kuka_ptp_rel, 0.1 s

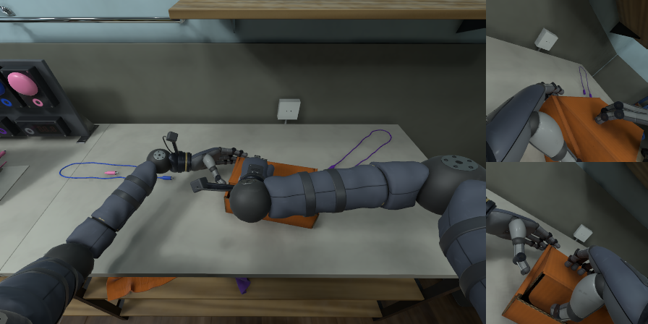R joints 82 10 -99 113 24 -95 106, 500 64 109, 31 6 -95, 95 -2 31, 70, tips 15 5 124, 21 88 125, 4 91 125, -12 88 122, -28 89 109. L joints 27 32 -24 81 108 -58 11, 564 116 86, -29 -93 -24, -96 28 7, 96, tips 15 22 117, 21 -116 118, 4 -116 119, -13 -116 116, -28 -113 96. Torso joints 631. Base. Head 10 45. Camera 130 14 565, 69 12 -71, 18 -98 0

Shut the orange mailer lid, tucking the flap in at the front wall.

R: PTP_REL {A1 -0.47, A2 0.47, A3 1.87, A4 -1.05, A5 3.64, A6 1.18, A7 -1.80}
R: GRIP(52.9)
R: SET_index({index_x 0.1, index_y -1.4, index_z -0.1})
R: SET_middle({middle_x 0.3, middle_y 2.3, middle_z -0.2})
R: SET_ring({ring_x 0.0, ring_y 0.7, ring_z -1.0})
R: SET_little({little_x 0.0, little_y -2.7, little_z 0.0})
L: PTP_REL {A1 0.07, A2 -0.04, A3 -0.05, A4 -0.06, A5 -0.04, A6 0.01, A7 0.03}
